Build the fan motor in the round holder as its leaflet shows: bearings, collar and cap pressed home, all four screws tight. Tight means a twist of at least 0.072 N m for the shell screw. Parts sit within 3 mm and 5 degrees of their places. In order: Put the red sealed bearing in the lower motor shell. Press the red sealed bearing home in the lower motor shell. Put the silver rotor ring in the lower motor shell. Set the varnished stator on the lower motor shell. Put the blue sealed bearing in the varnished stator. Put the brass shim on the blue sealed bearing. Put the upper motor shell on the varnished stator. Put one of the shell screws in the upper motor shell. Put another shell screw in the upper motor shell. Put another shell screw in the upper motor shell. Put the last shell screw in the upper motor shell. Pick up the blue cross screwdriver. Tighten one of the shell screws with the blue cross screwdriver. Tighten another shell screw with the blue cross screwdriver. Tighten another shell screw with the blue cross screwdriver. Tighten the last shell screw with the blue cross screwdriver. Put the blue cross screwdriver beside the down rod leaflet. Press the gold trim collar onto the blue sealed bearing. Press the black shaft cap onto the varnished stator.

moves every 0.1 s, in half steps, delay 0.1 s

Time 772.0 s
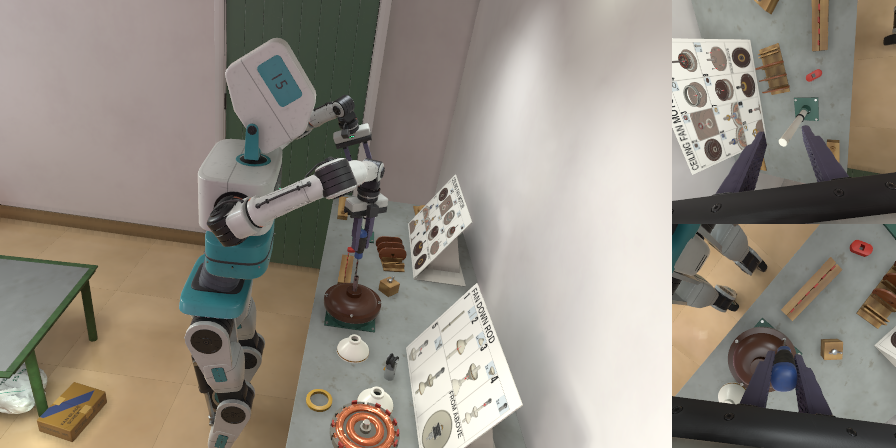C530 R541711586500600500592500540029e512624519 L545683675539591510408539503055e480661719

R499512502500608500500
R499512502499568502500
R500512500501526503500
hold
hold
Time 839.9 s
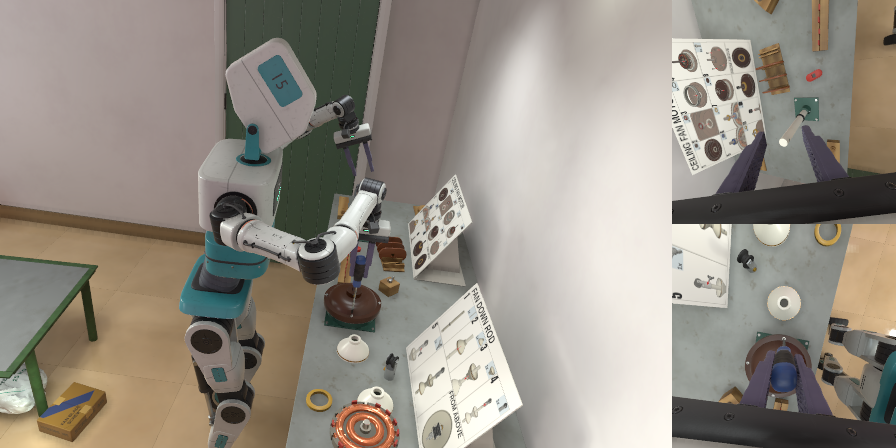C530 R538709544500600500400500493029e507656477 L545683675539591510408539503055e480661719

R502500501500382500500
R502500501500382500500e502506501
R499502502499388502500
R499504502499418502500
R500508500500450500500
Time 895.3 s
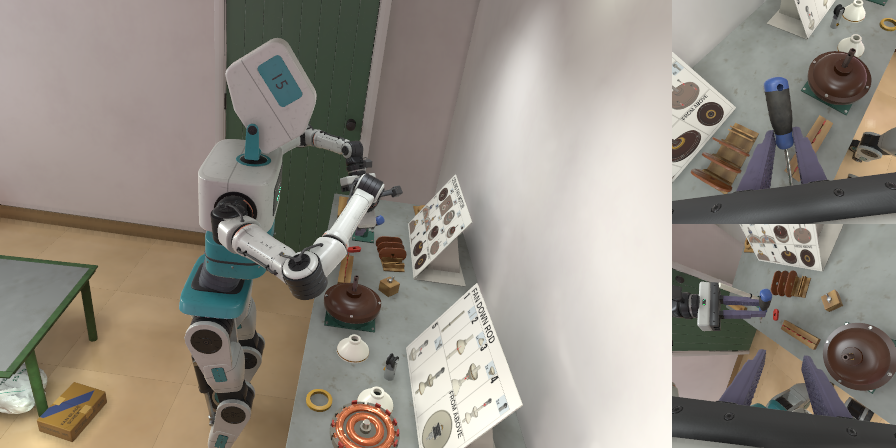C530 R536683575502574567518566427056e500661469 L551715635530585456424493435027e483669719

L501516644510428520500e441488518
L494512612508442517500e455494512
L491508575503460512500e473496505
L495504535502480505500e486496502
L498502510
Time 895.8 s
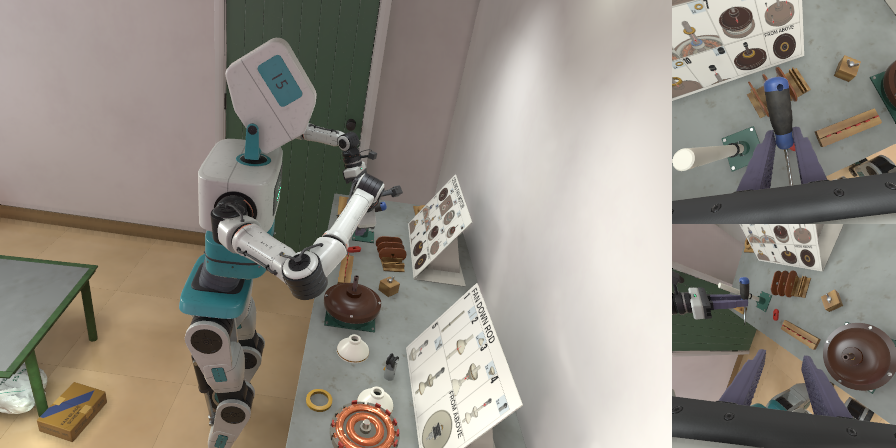C530 R536683575502574567518566427056e500661470 L551718666534592479469490405027e468666724

L500500500502500501500
hold
hold
B500500498
B500500492
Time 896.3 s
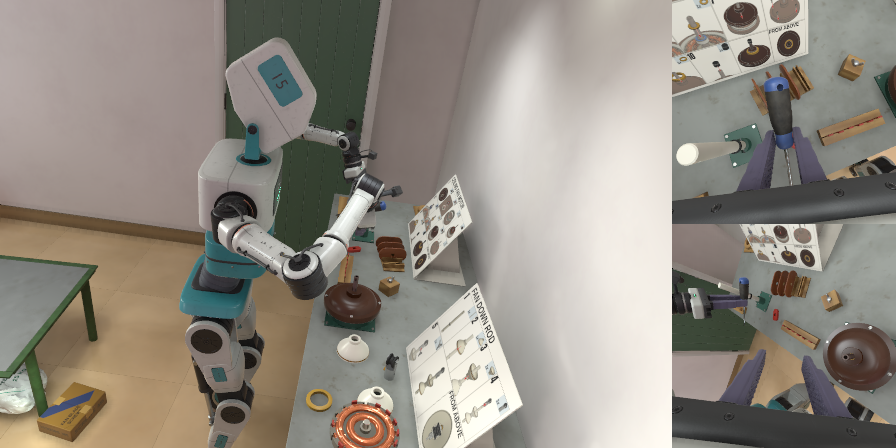C530 R536683575502574567518566427056e500661470 L550719666534592480470491405027e468666724

B500500483
B500500473
B500500464
L501498498 B500500457
R499500497 B500500449
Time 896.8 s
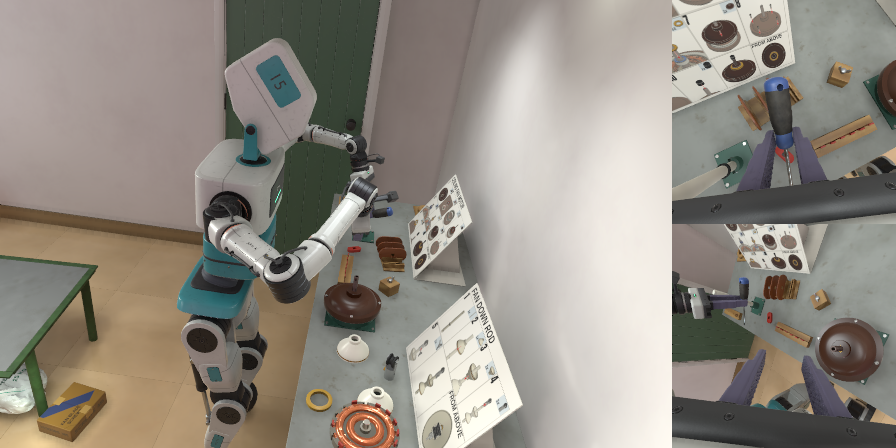C530 R534683566508574566511566425056e490661465 L557719655532592477461490408027e478666721

B500500442
L501500498 B500500436
B500500431
B500500427
B500500423
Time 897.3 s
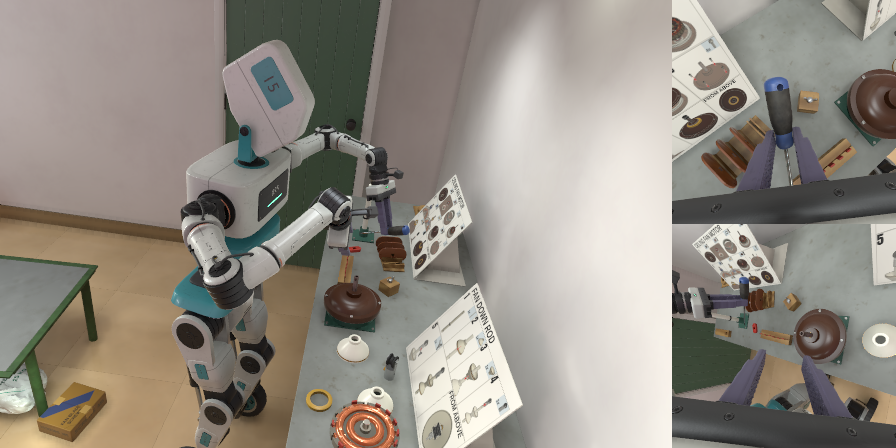C530 R526683543524574563493566425056e461661456 L570719624525592470440490420027e507666708

B500500421
B500500419
B500500419
L498498499 B500500420
B500500422
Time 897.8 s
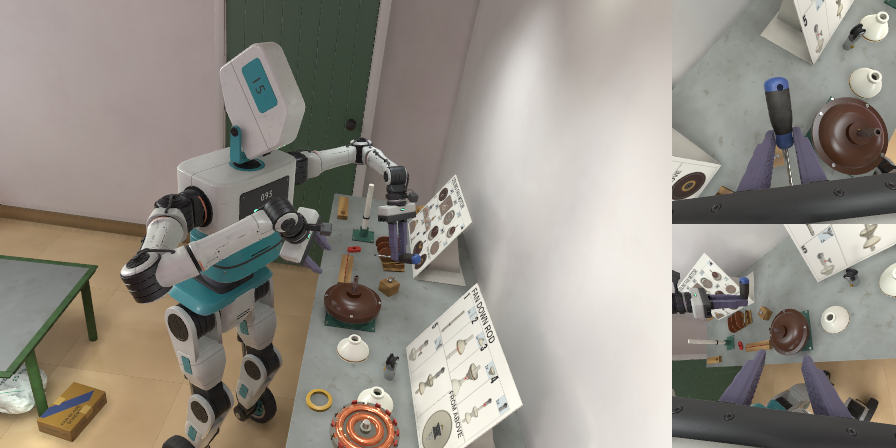C530 R508683519542574553471566431056e420661455 L575719582515592464419490442027e540666681

B500500424
B500500428
B500500433
B500500439
B500500445
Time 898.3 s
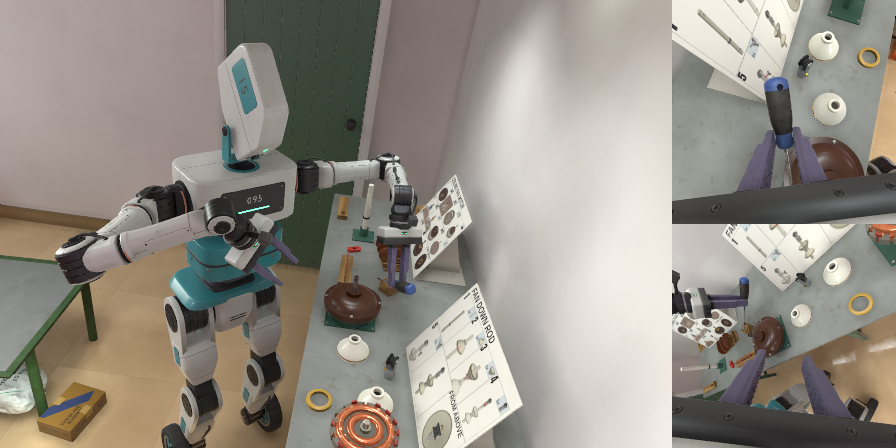C530 R487683502554574539453566441056e384661465 L568718545505592461406491466027e562666649

L502500501 B500500452
B500500460
L501500503 B500500469
R502500501 B500500477
B500500486
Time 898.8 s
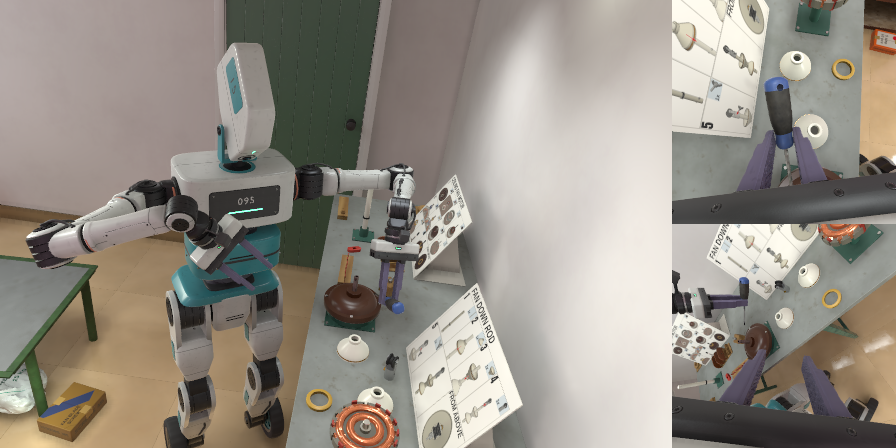C530 R473683495560574530444566449056e363661476 L559719525499592461402491481027e571666627

R502500501 L501500503
hold
hold
hold
hold
L517502517504490502500
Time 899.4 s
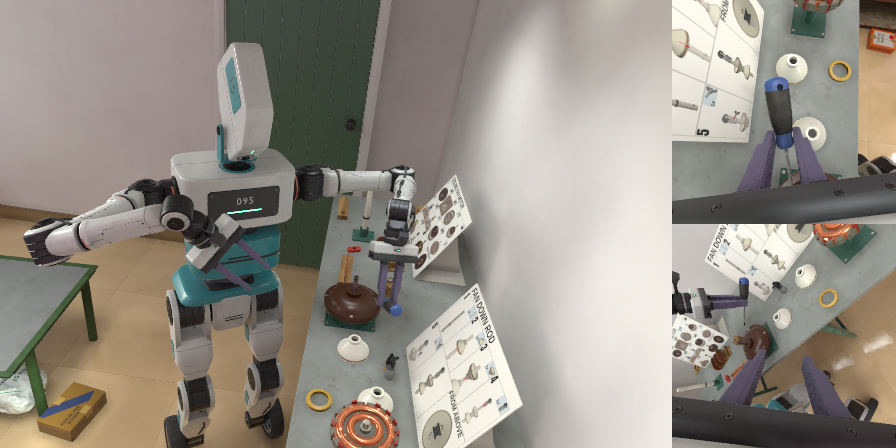C530 R471683495560574529443566450056e361661477 L559719524498592461402490483027e571666624

L535504534505478503500
L555506552508466506500
L571510566512458508500
L579512572513452510500
L582512570511450510500
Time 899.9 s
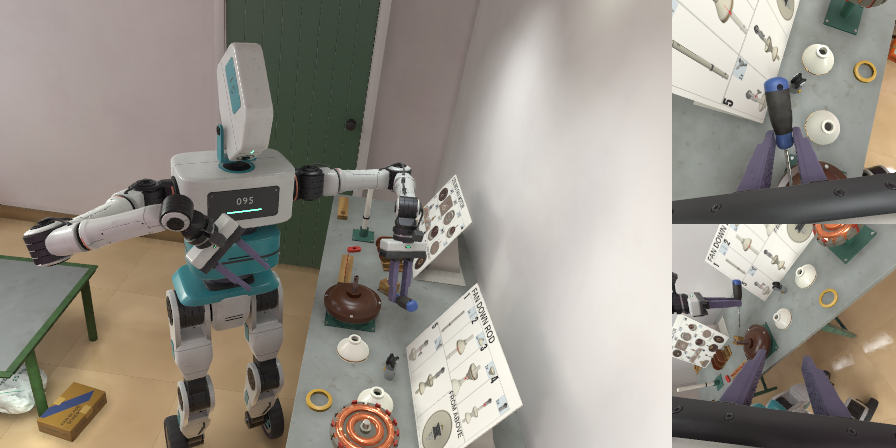C530 R471683495560574529443566450056e361661477 L570720534503594467409488460027e569666631

L588516561510448511500
L594520549509448513500
L598524526509450513500
L600530507507452512500
L601534492506454511500
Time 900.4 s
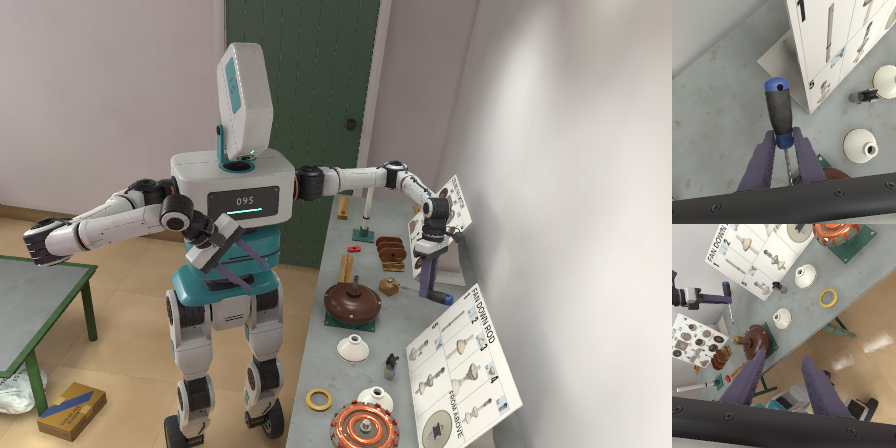C530 R471683495560574529443566450056e361661477 L595725549504597477441484421027e568667634

L598536484503456512500
Re502500501 L592540483501456512500e520500430
L581544483499460511500
L560536484499468506500
L536530488500478504500
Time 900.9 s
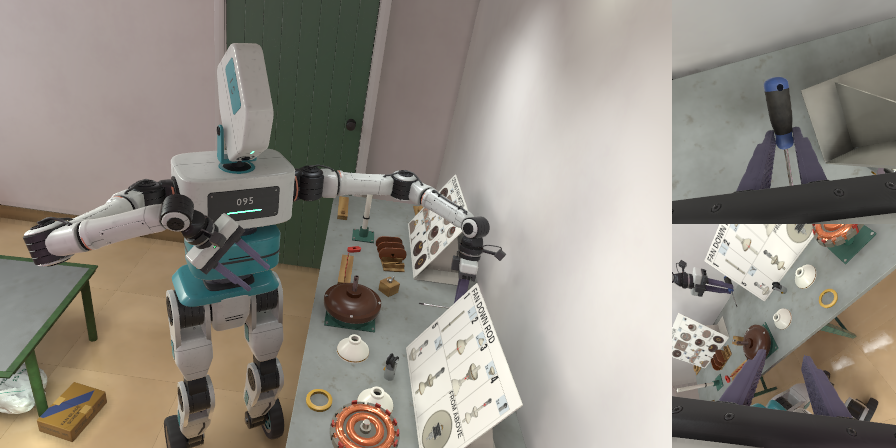C530 R471683495560574529443566450056e361661477 L620736546499598481480481404027e573668616

L517516492499488502500
hold
hold
L500498500
L501502498
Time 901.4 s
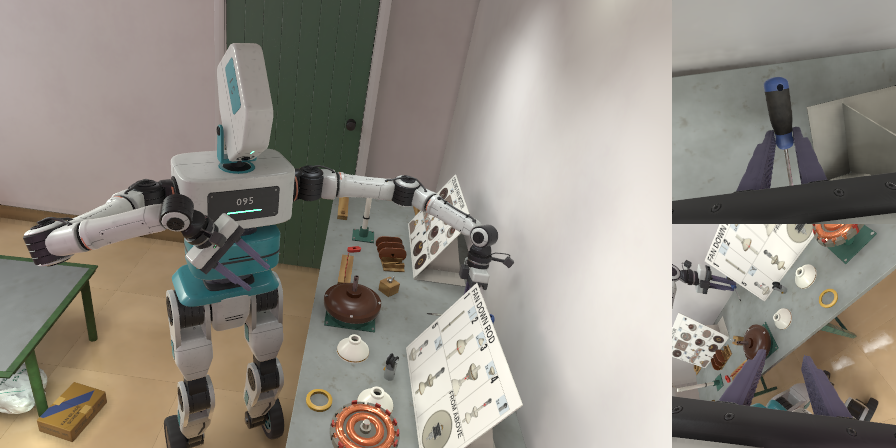C530 R471683495560574529443566450056e361661477 L625740544498598481491481402027e574669611

L500520491
L497540483
L497554479
L499558478
L498554481
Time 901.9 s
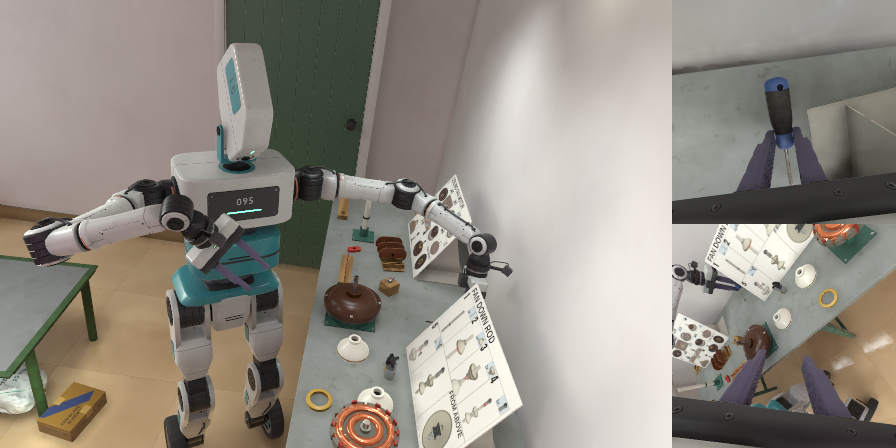C530 R471683495560574529443566450056e361661477 L625747541498598481491481402027e574671608

L500546487
L501532494
L499520497
L500508500
hold
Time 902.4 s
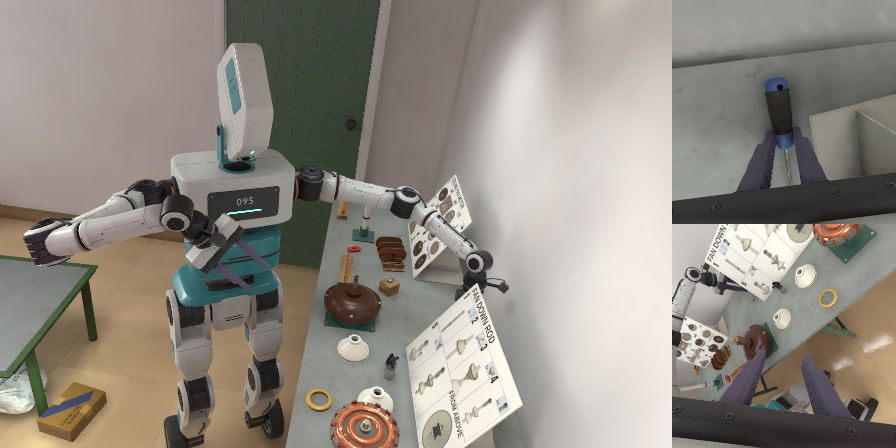C530 R471683495560574529443566450056e361661477 L624759538498598481491481402027e574675603

L500502500
hold
L500502500500500500514
L500502500500500500512
hold
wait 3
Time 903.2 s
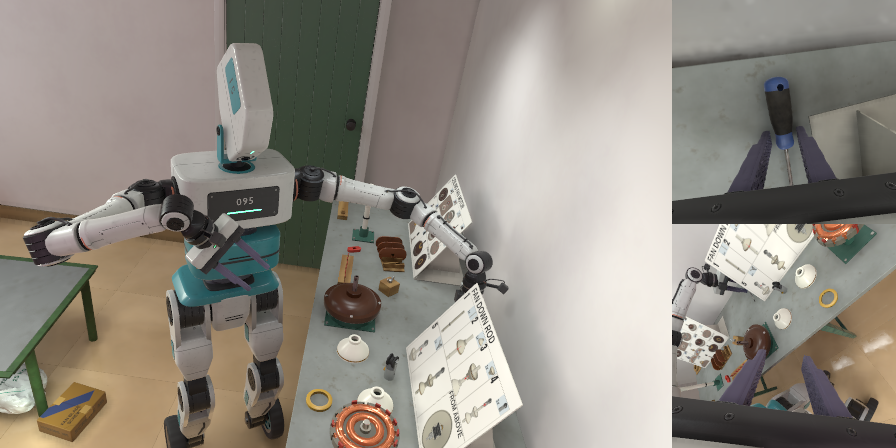C530 R471683495560574529443566450056e361661477 L624759538498598481491481402039e574676603

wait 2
R487500490496504503500 L500478504
R470500479491510505500 L501454512
R451500468485516508500 L500432529
R438502458483520512500 L495422539500502500540
R431502450482522514500 L470420537502506501540
